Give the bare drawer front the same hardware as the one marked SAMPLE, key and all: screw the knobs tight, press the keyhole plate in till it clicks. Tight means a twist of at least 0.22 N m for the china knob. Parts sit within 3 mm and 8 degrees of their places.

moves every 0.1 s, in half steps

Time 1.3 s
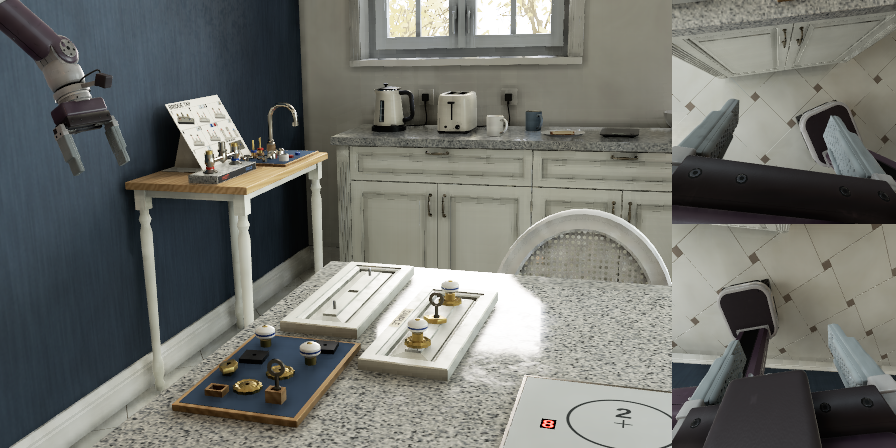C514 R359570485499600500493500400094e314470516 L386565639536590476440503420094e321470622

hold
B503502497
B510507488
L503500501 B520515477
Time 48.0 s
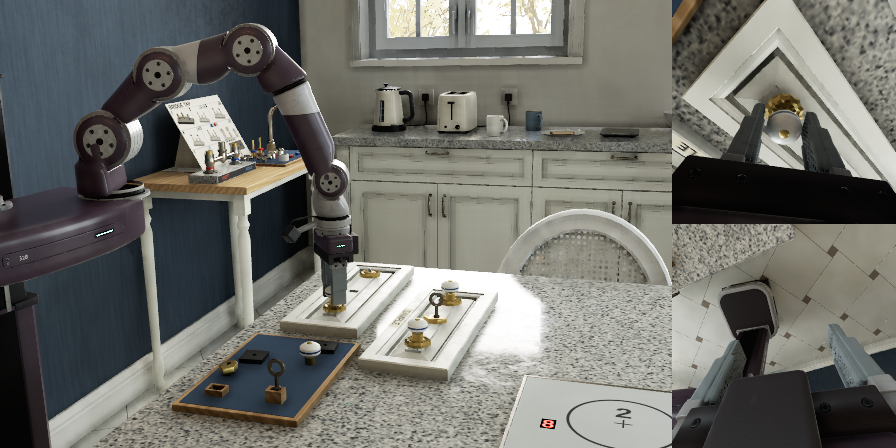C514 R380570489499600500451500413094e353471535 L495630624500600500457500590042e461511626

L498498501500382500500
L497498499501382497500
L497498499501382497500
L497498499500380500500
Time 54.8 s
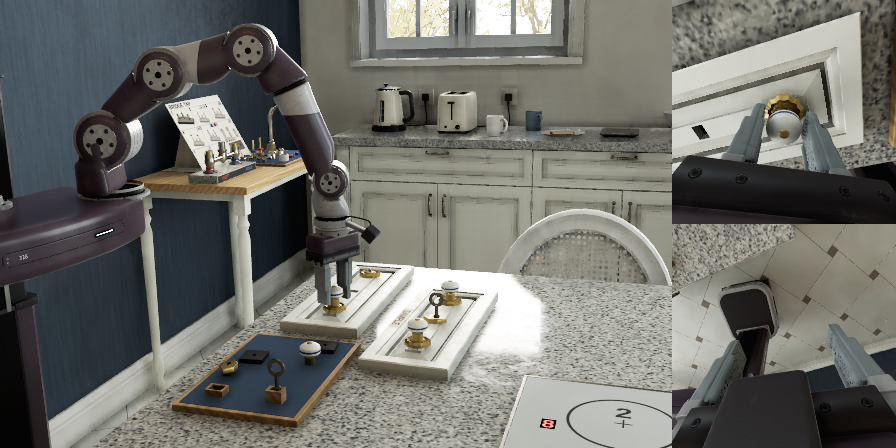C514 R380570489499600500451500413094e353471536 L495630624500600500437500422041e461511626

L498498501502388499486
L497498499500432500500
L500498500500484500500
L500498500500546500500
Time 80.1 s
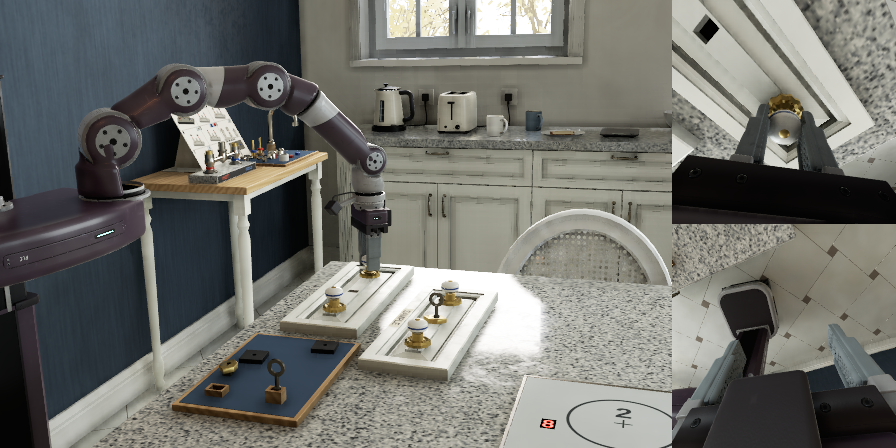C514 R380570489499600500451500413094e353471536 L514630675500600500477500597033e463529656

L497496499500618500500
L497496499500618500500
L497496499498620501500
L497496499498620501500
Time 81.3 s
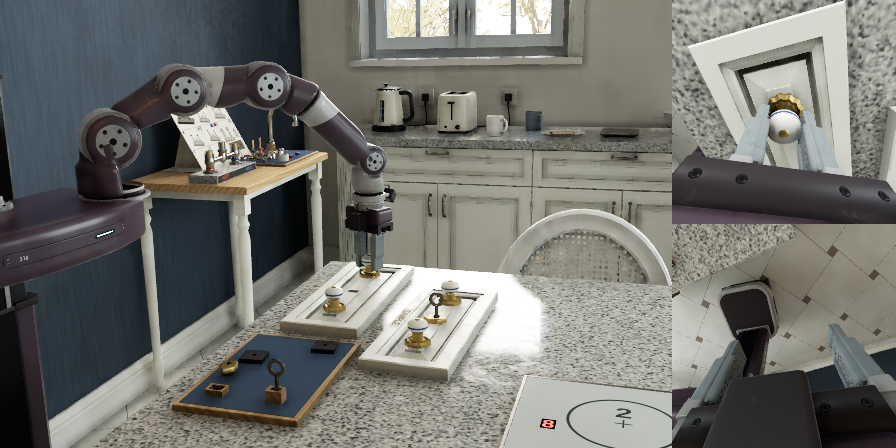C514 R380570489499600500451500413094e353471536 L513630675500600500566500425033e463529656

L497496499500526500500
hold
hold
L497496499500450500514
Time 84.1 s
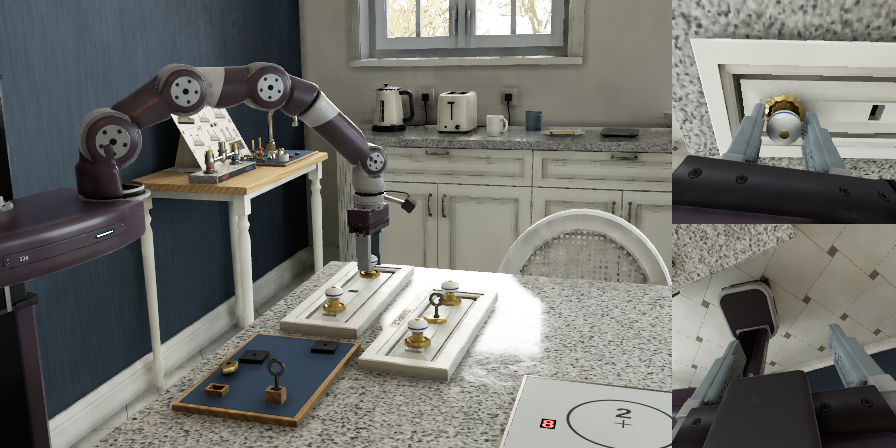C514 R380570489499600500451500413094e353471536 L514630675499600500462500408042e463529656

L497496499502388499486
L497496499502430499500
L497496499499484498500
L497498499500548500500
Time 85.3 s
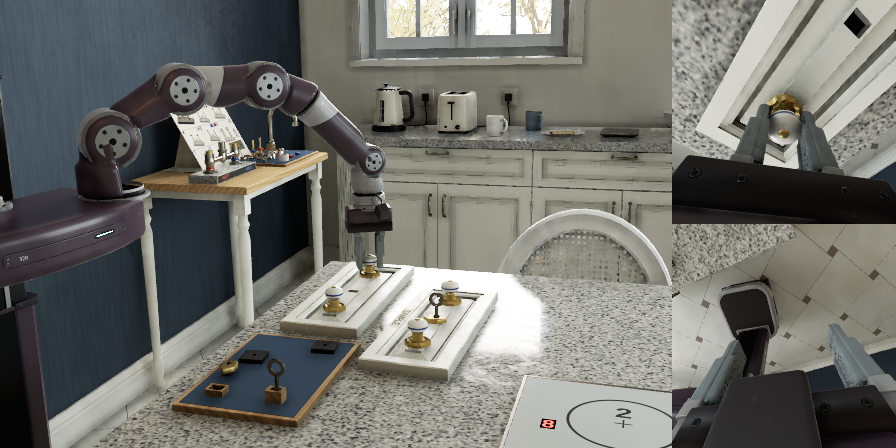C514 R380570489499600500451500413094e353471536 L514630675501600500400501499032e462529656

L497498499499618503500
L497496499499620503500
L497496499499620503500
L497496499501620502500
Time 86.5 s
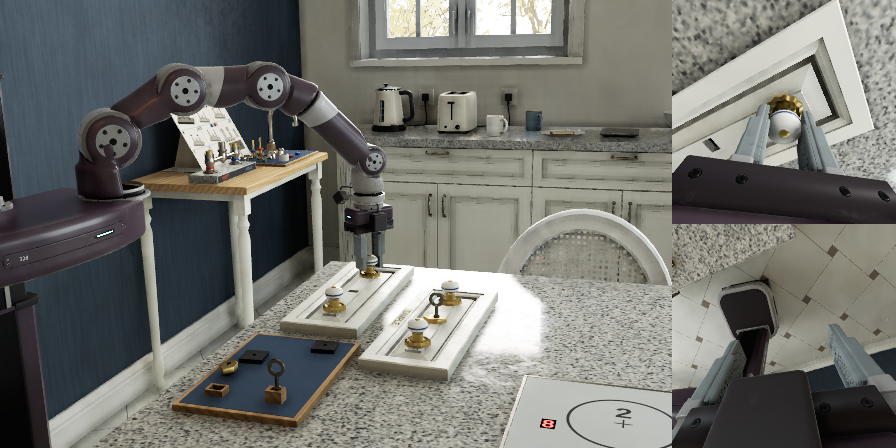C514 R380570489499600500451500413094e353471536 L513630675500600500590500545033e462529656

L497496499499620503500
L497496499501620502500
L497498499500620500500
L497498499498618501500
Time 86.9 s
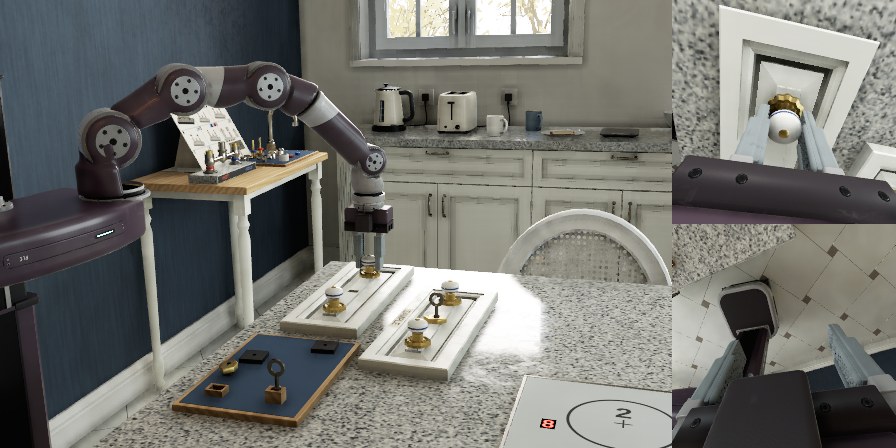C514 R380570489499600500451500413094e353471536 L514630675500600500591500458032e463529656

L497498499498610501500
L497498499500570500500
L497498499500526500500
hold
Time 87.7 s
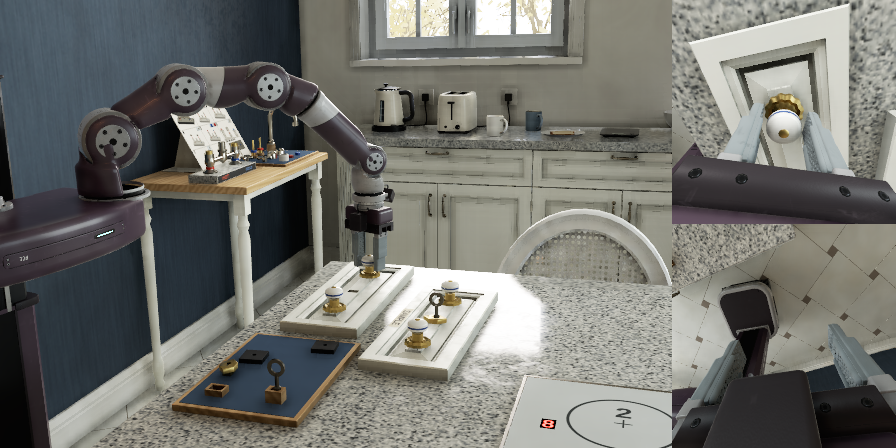C514 R380570489499600500451500413094e353471536 L514630675500600500582500443041e463529656

L497498499502380499500
L497498499500380500500
L499496498500380500500
L497496499502380499500
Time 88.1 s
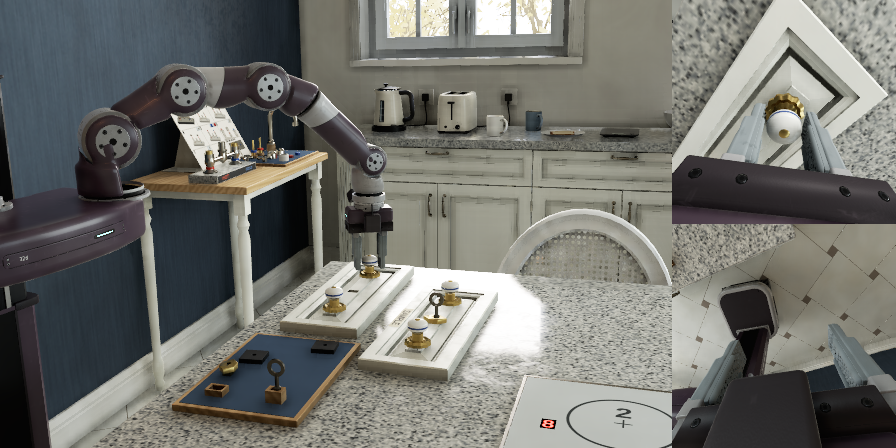C514 R380570489499600500451500413094e353471536 L513630675500600500598501518041e463529656

L497498499502382499500
L497498499502382499500
L498498501502382499500
L498496501502380499500
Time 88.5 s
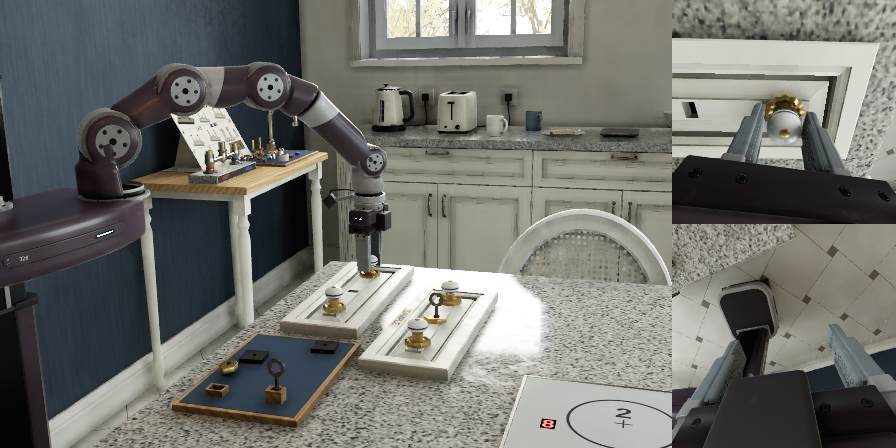C514 R380570489499600500451500413094e353471536 L513630675500600500548500588041e463529656

L497496499499380498500
L497496499499382498500
L497498499502382499500
L497498499502380499500
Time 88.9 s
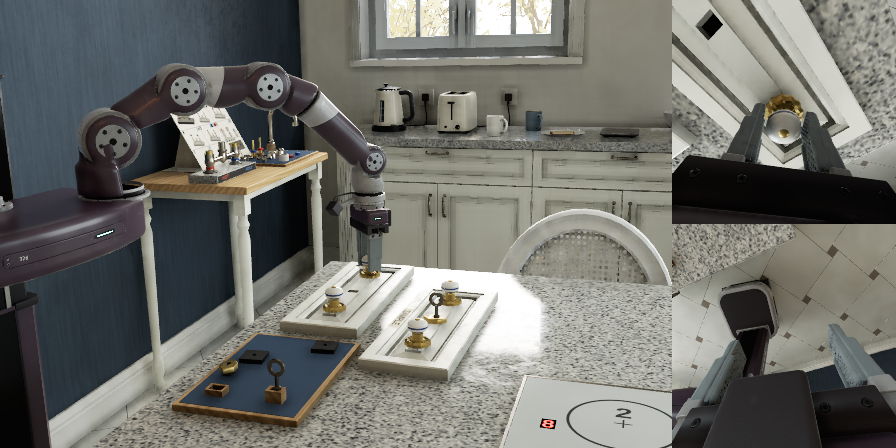C514 R380570489499600500451500413094e353471536 L513630675500600500451500587041e463529656

L497498499500380500500
L497496499500382500500
L497496499502382499500
L497498499502380499500
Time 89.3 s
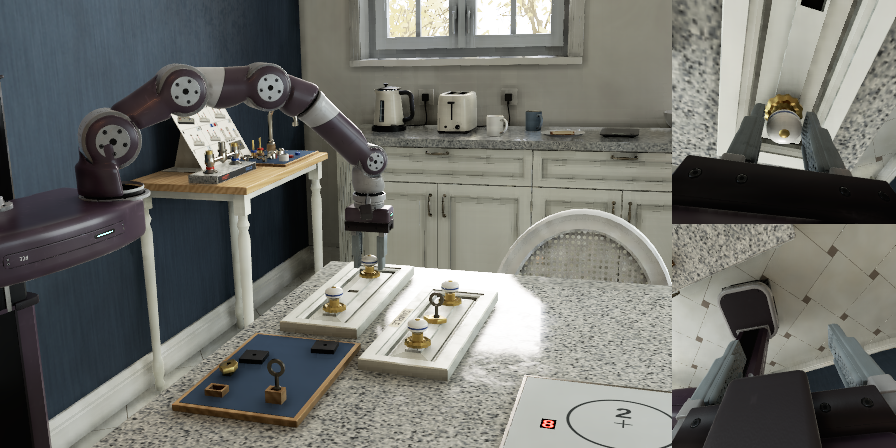C514 R380570489499600500451500413094e353471536 L513630675499600500401499516041e463529656

L497498499501380497500
L497498499501380497500
L497496499502382499500
L500496500502382499500
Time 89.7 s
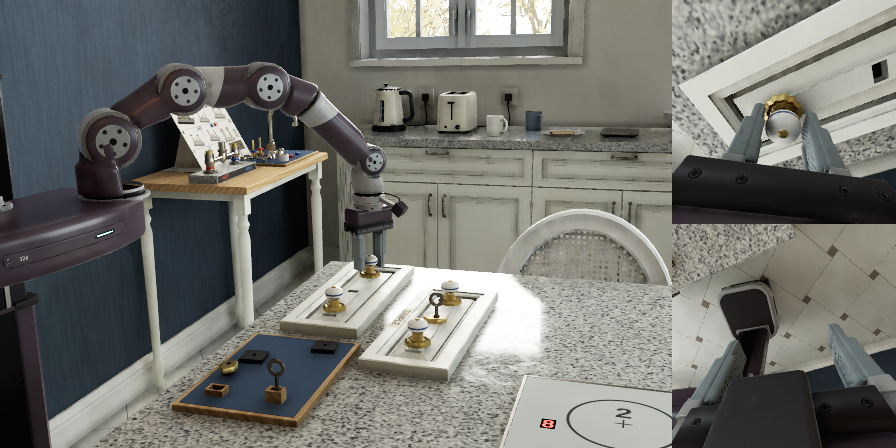C514 R380570489499600500451500413094e353471536 L513630675500600500426500433041e462529656

L500498500502380499500
L497498499502380499500
L497496499502390499486
L497496499502432499500
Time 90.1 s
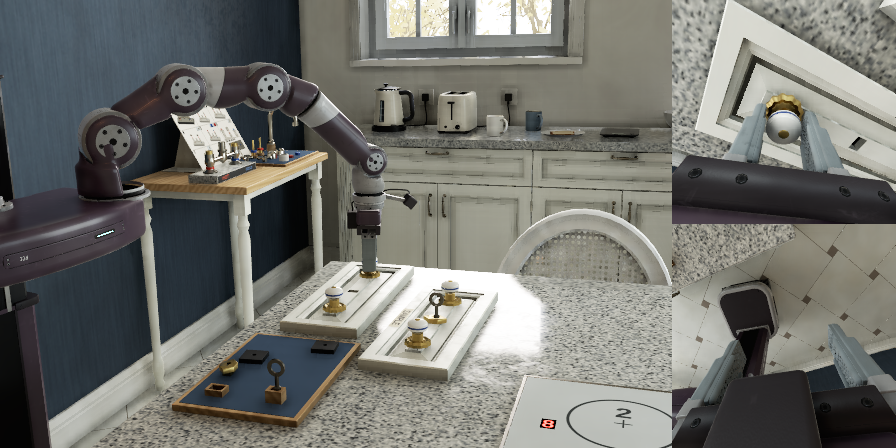C514 R380570489499600500451500413094e353471536 L514630675499600500504500400033e463529656

L497498499500484500500
L497498499500546500500
L497498499500596500494
L497498499498616501500
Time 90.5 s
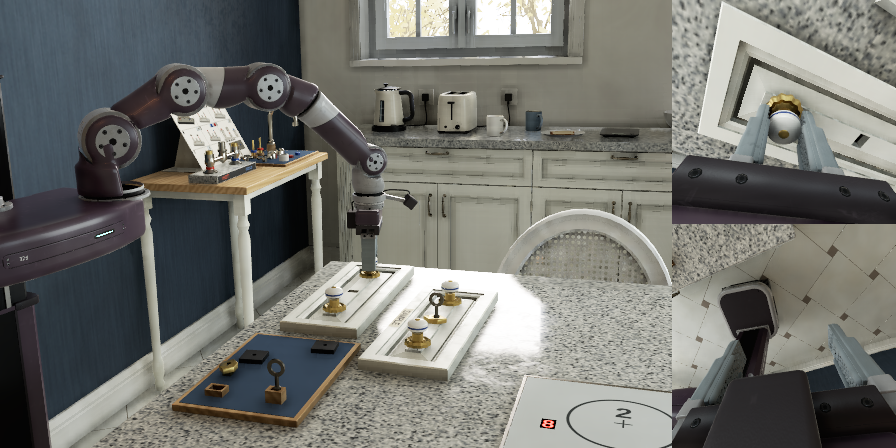C514 R380570489499600500451500413094e353471536 L514630675500600500478500402032e463529656

L497498499498618501500
L497498499498620501500
L497498499498620501500
L497498499496620502500
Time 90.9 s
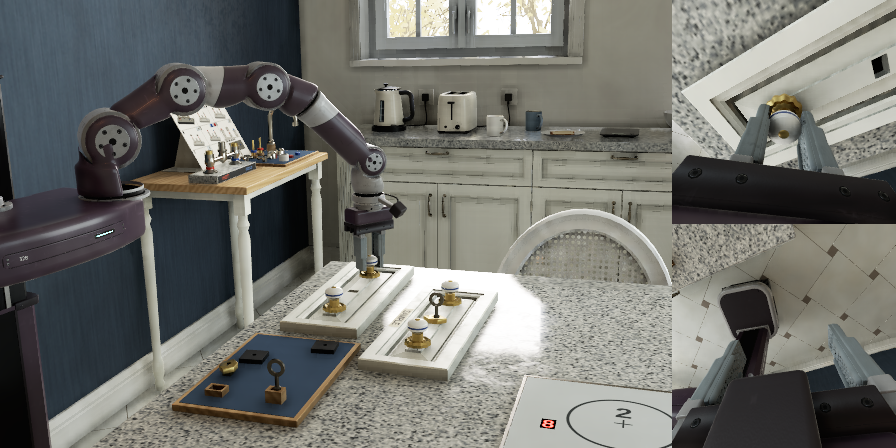C514 R380570489499600500451500413094e353471536 L514630675500600501410501456032e462529655

L497498499496618502500
L497498499499618503500
L497498499501620502500
L497498499501620502500
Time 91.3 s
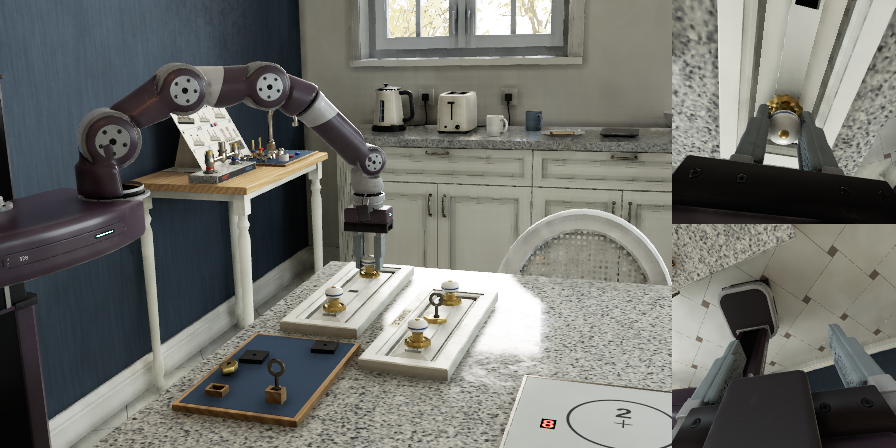C514 R380570489499600500451500413094e353471536 L513630675500600500405501532032e462529656

L497496499499618503500
L497498499499618503500
L497498499501620502500
L497498499500620500500
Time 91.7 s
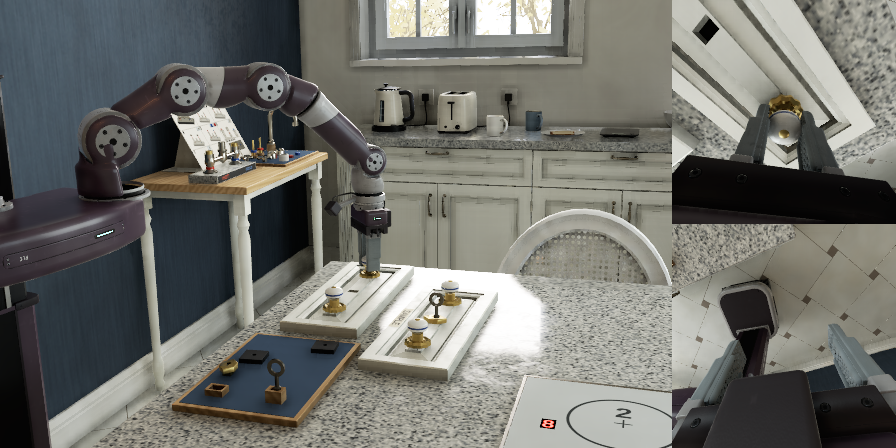C514 R380570489499600500451500413094e353471536 L513630675500600500477500597032e463529656

L499498498500620500500
L499498498500620500500
L499496498500618500500
L499496498498618501500
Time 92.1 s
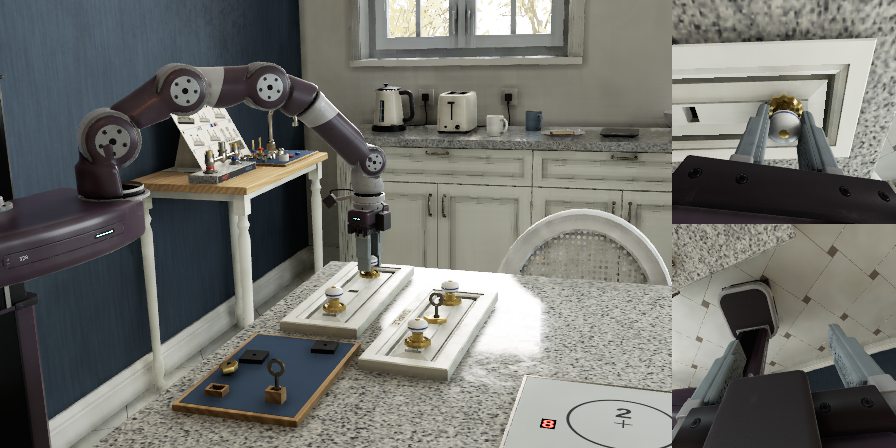C514 R380570489499600500451500413094e353471536 L513630675500600500561500579032e463529656

L499498498498620501500
L497496499498620501500
L497496499498620501500
L497496499499620503500
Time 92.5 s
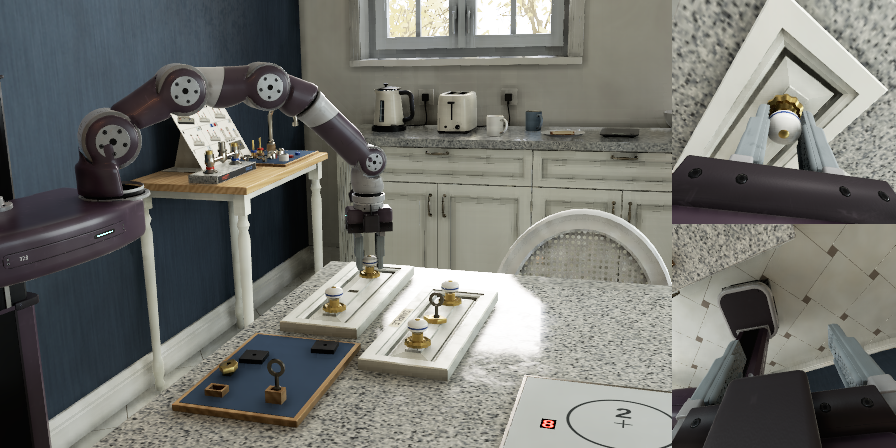C514 R380570489499600500451500413094e353471536 L514630675500600500600500501032e462529656

L497496499501618502500
L497498499500618500500
L497498499498612501500
L497498499500570500500
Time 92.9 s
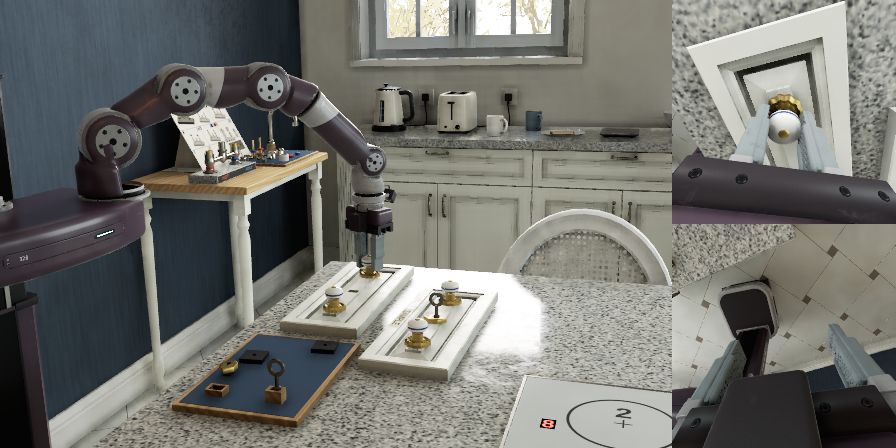C514 R380570489499600500451500413094e353471536 L514630675500600500565500424032e463529656

L497496499500524500500
L497496499500504500500
hold
L497496499500492500514
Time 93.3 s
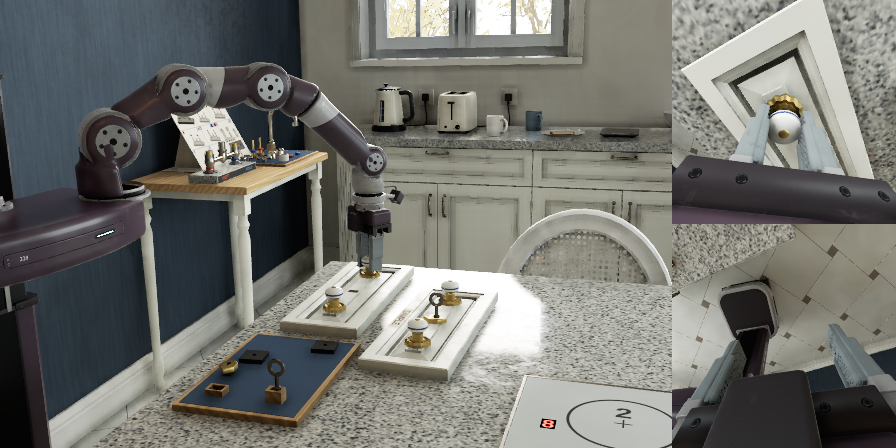C514 R380570489499600500451500413094e353471536 L514630675500600500556500417032e463529656

L497496499500454500509
L497498499502414499500
L497498499502394499500
L497498499502390499500
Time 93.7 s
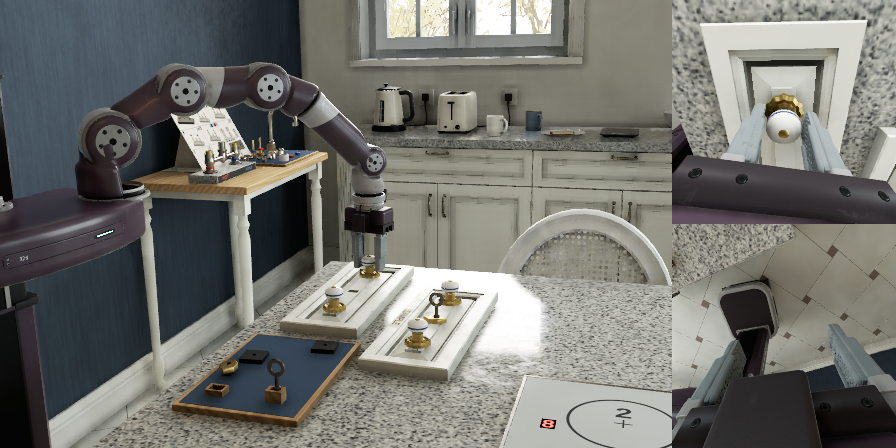C514 R380570489499600500451500413094e353471536 L513630675500600500586500449041e463529656

L497496499500390500500
L497496499500390500500
L497498499502392499500
L497498499502392499500
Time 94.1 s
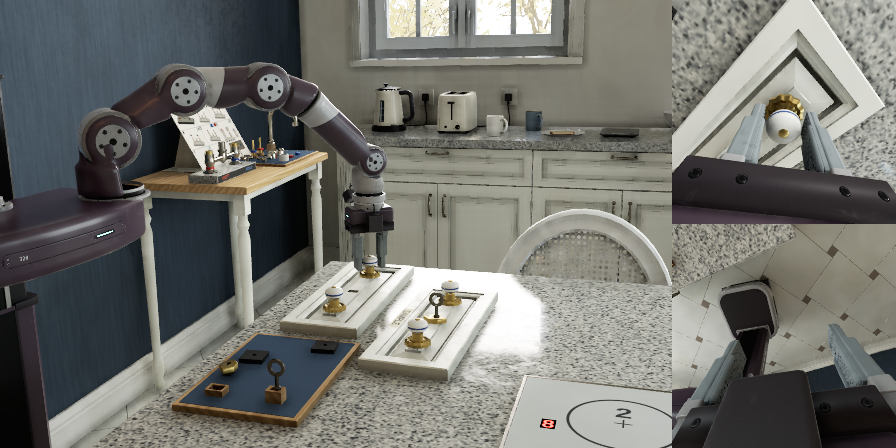C514 R380570489499600500451500413094e353471536 L514630675500600500596501529041e463529656

L497498499502390499500
L497496499502390499500
L497496499500390500500
L497498499499390498500
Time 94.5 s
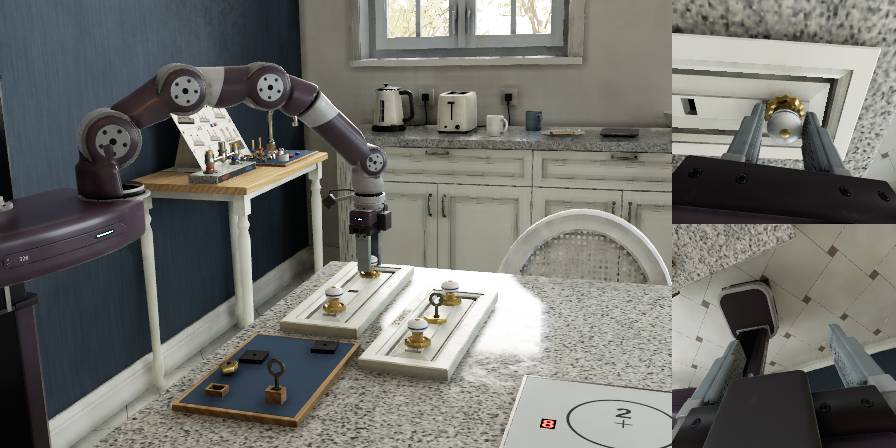C514 R380570489499600500451500413094e353471536 L513630675499600500534500594041e463529656

L498498501502392499500
L498498501502392499500
L499498498502390499500
L497496499500390500500
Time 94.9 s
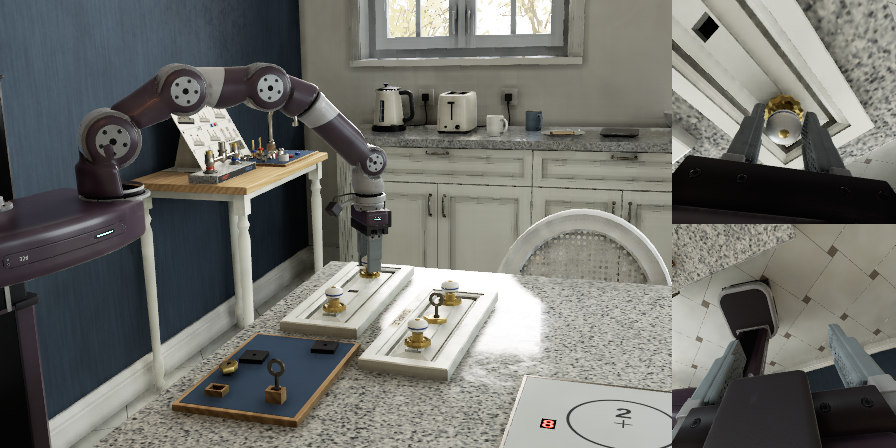C514 R380570489499600500451500413094e353471536 L513630675500600500464500593041e463530656

L497496499499392498500
L497498499501392497500
L497498499502390499500
L497496499502390499500
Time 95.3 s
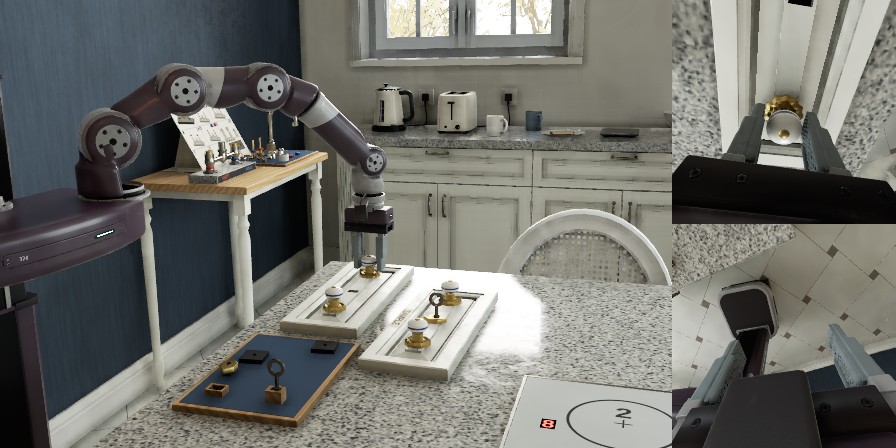C514 R380570489499600500451500413094e353471536 L514630675500600500404500527041e463530656

L497496499502392499500
L497498499502398499484
L497498499499436498500
L497498499499486498500
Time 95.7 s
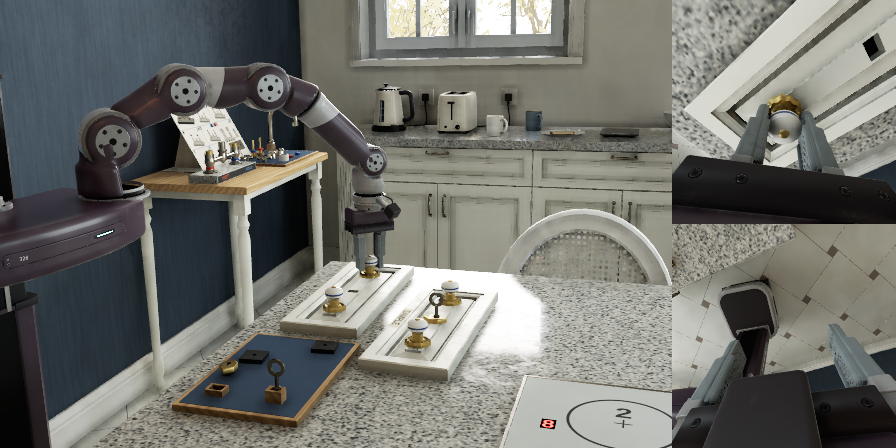C514 R380570489499600500451500413094e353471536 L513630675500600500408500461033e463530656

L497498499500544500500
L497498499500590500500
L497498499500610500500
L497498499498612501490
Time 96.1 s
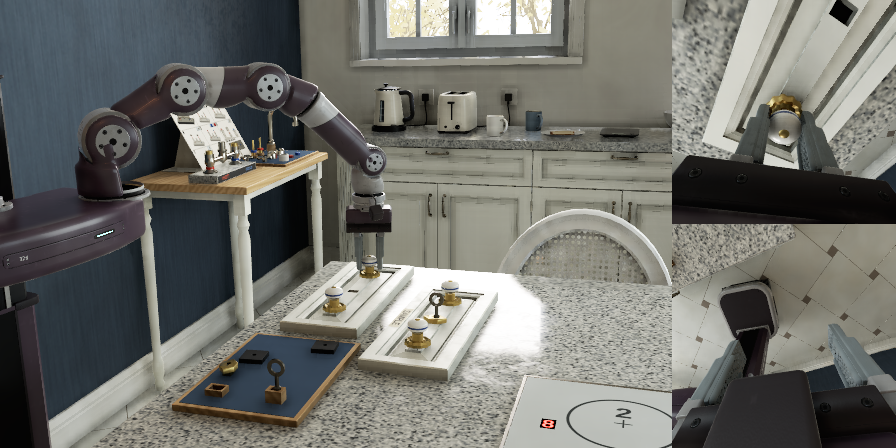C514 R380570489499600500451500413094e353471536 L513630675500600500401500514032e462529656

L497498499498612501500
L497498499498612501500
L497498499500612500500
L497498499500612500500
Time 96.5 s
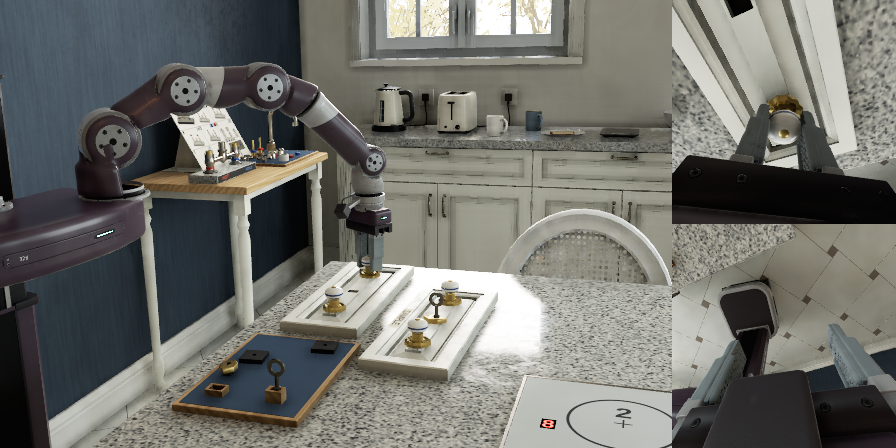C514 R380570489499600500451500413094e353471536 L513630675500600500444500583032e462529656

L497498499500612500500
L497498499498612501500
L497498499499612503500
L497498499498608501500
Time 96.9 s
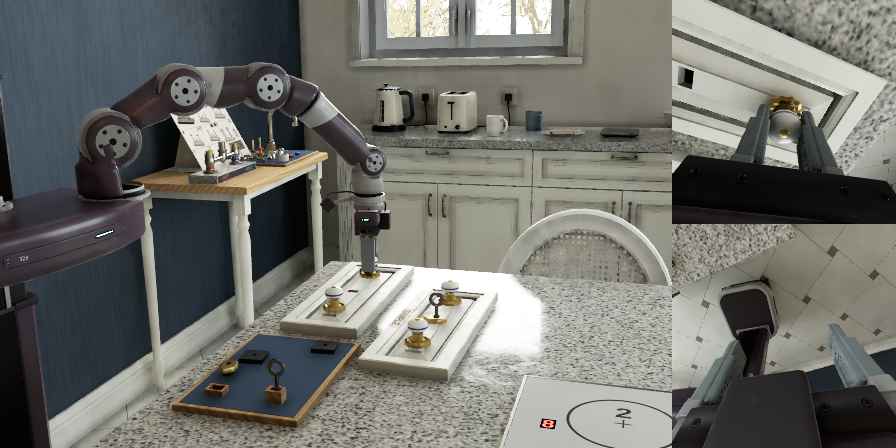C514 R380570489499600500451500413094e353471536 L513630675500600500525500597032e463529656

L497498499498596501500
L497498499498586501500
L497498499498580501500
L497498499498578501500
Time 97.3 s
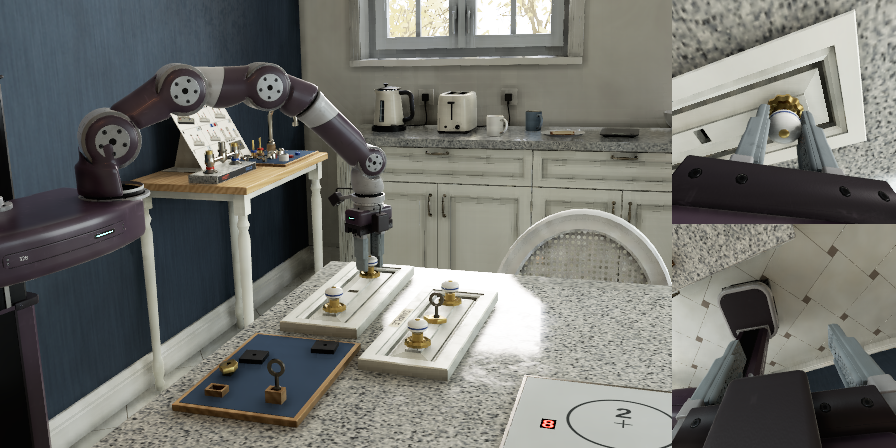C514 R380570489499600500451500413094e353471536 L513630675500600500575500567032e462529656

L497498499498580501500
L499498498500576500500
L499496498500548500500
L497496499500520500500
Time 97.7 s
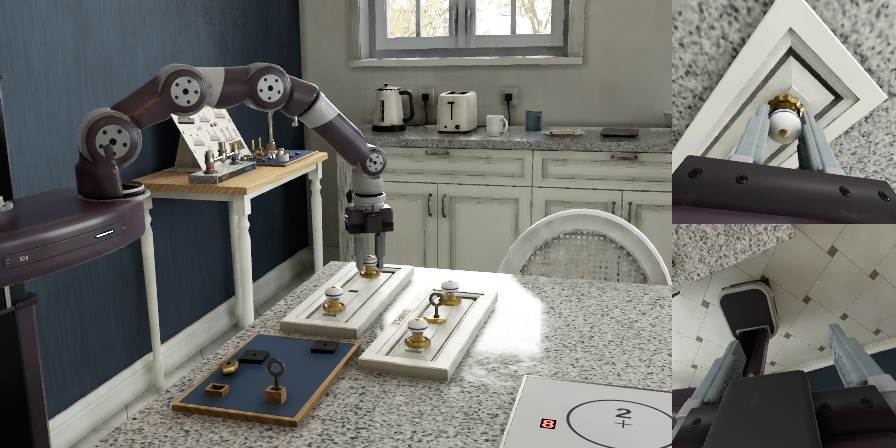C514 R380570489499600500451500413094e353471536 L514630675500600500598500519033e463530656

hold
hold
hold
hold
L498496501502502499514
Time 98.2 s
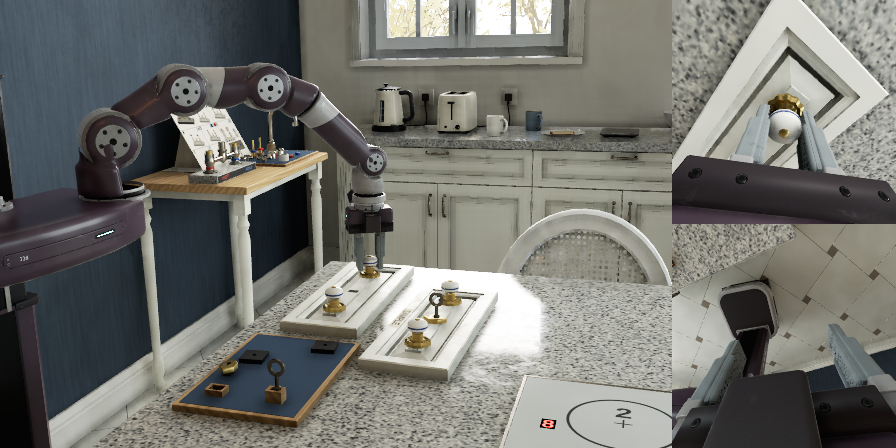C514 R380570489499600500451500413094e353471536 L514630675500600500599500517035e463530656

hold
L497498499500502500500
hold
L497486499
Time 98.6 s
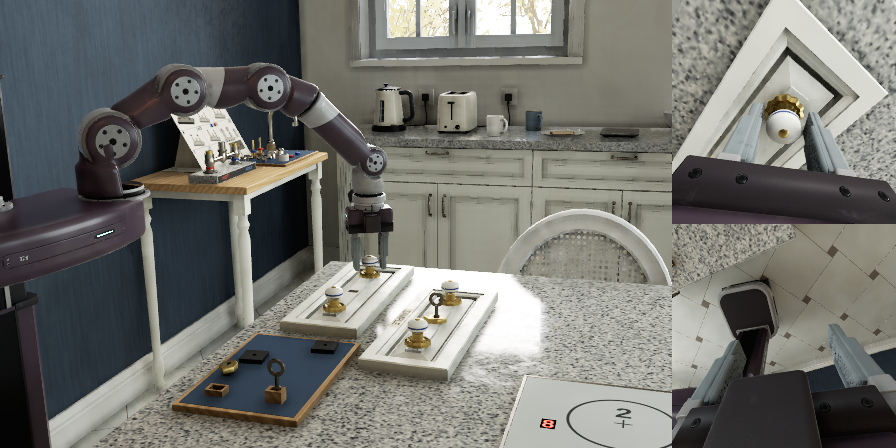C514 R380570489499600500451500413094e353471536 L514630675499600500599501516046e463530656

L496462497
L488442481503500496492
L476430456507500492500
Re500502500 L464440428513500487500e466400445
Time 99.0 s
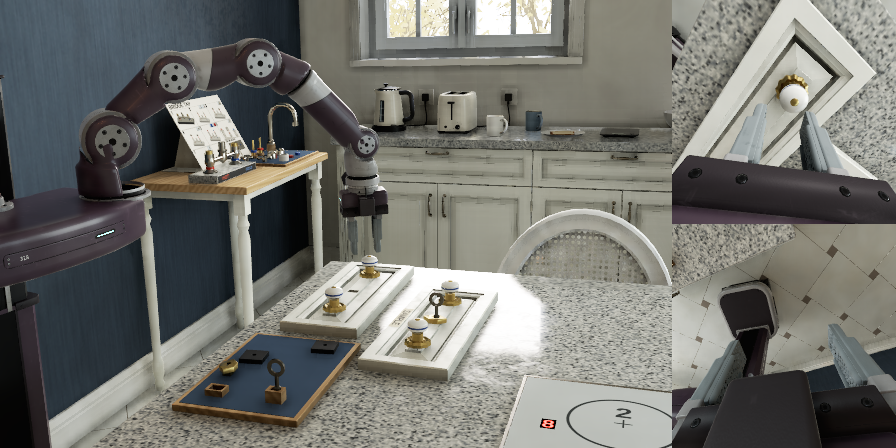C514 R380570489499600500451500413094e353471536 L511618669504600504599495516038e459518652

L454464404518502482500
L448484392519502479500
L446494388515502481500
L447496386511506486500
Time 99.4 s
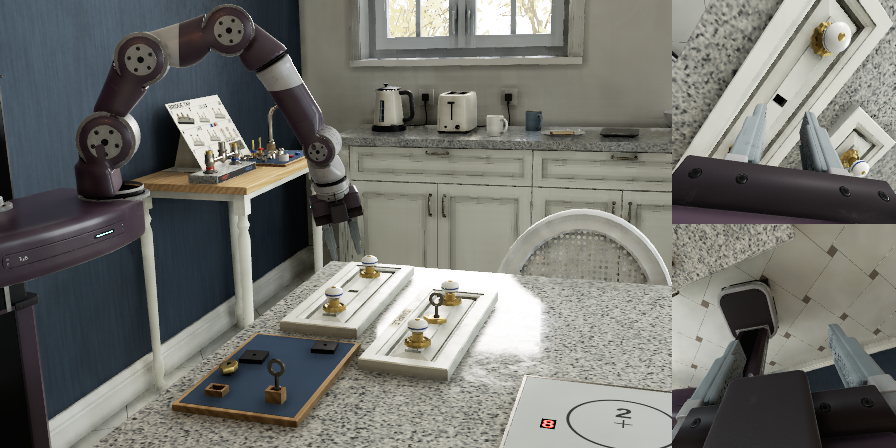C514 R380570489499600500451500413094e353471536 L500615646519597517597479513038e450502635

L446496384508508489500
L445496382504510496500
L445496382500512500500
L445498382498514501500
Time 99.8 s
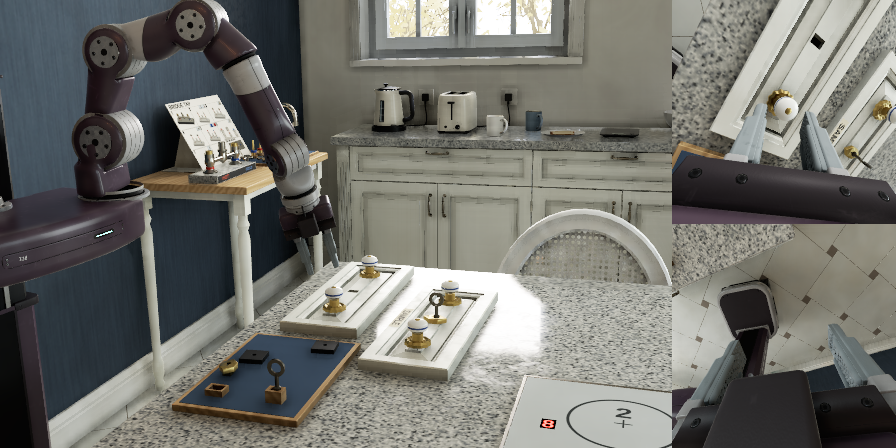C514 R380570488499600500451500413094e353471536 L488614621524595518597475504038e440500620

L447500381496514502500
L444498380494516505500
L443498381493516508500
L441498382493516513500
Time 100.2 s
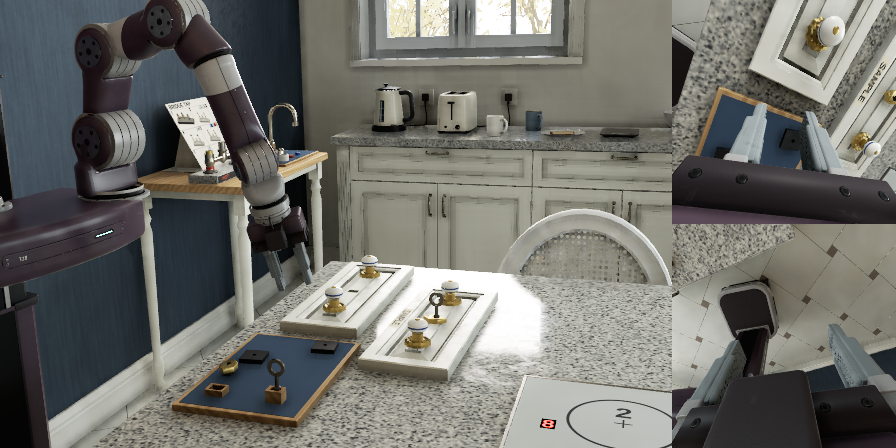C514 R380570488499600500451500413094e353471536 L476613595523597513597478494038e433498607

L436500382492516515500
L433500384490518521500
L429500386489518523500
L431500389489518523500
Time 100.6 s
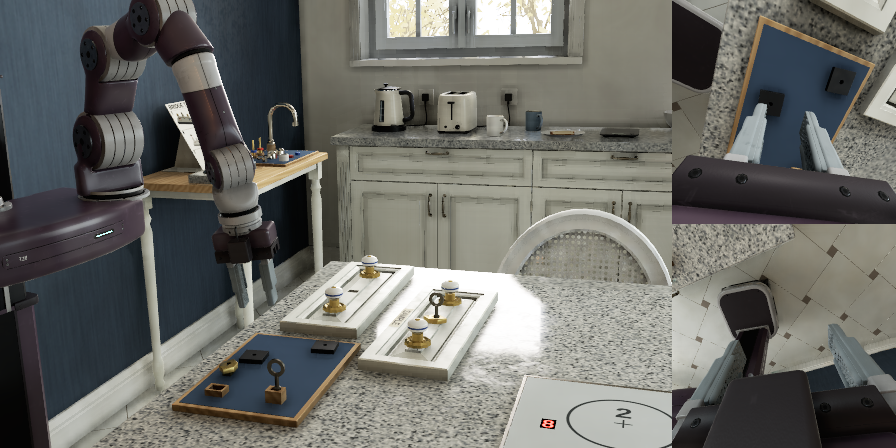C514 R380570488499600500451500413094e353471536 L462613571511599506598490482038e430497595

L436498398489516523500
L449506420489512519500
L469520451493508513500
L486522476
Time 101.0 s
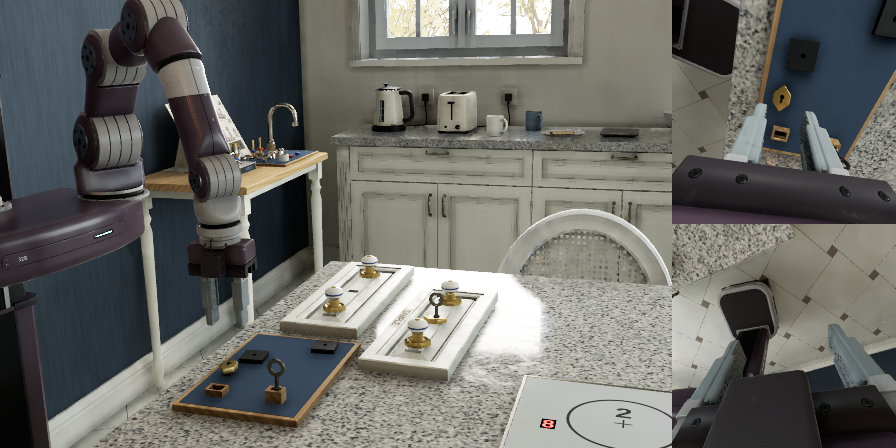C514 R380570488499600500451500413094e352471536 L453616556501600501597500475038e428499586

L495512494
hold
hold
L498498501498500501500
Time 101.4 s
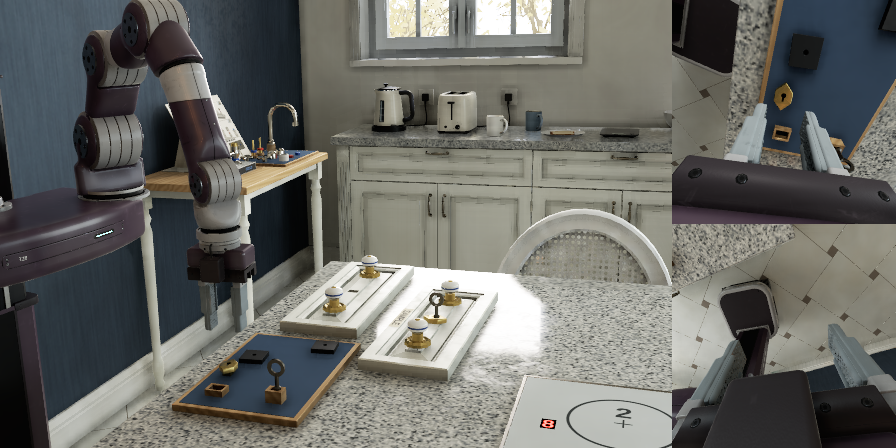C514 R380570488499600500451500413094e353471536 L453617556500600501597500475038e429501585

hold
hold
L499520503500502500500
L497542504500504500500
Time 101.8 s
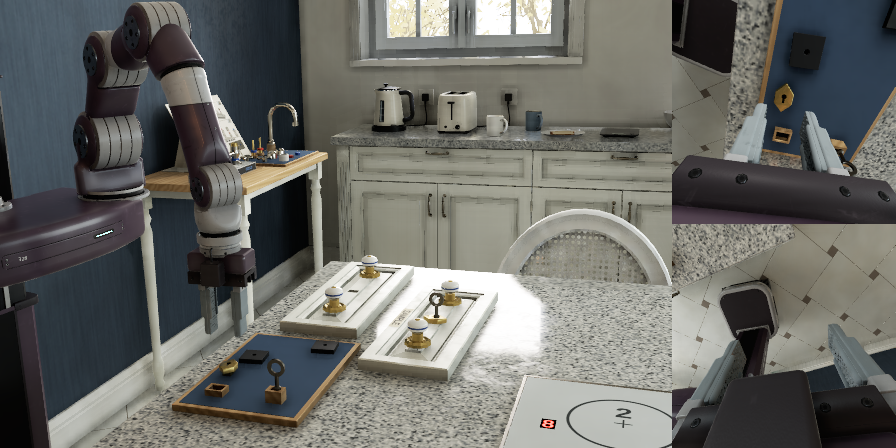C514 R380570488499600500451500413094e353471536 L453618556500600500597500474038e430502585

L498558501500504500500
L498562501
L498552501
L498536501
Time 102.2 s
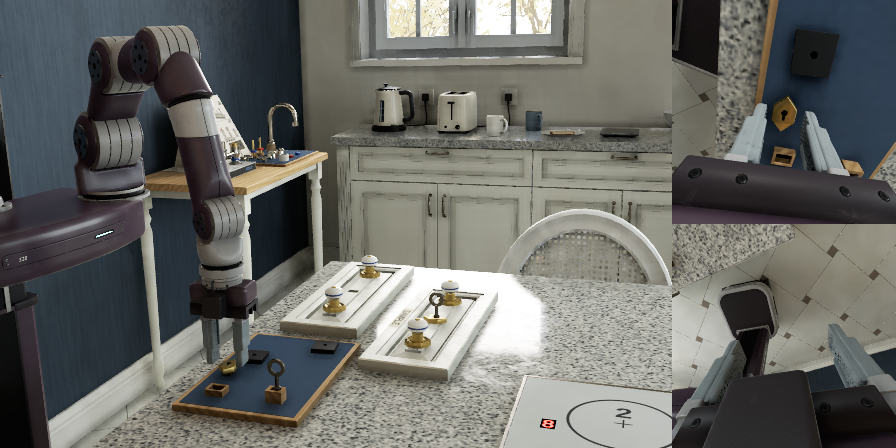C514 R380570488499600500451500413094e352471536 L452631556499600501596501473038e433511580

L499518503
hold
hold
hold
L498498501500500500462
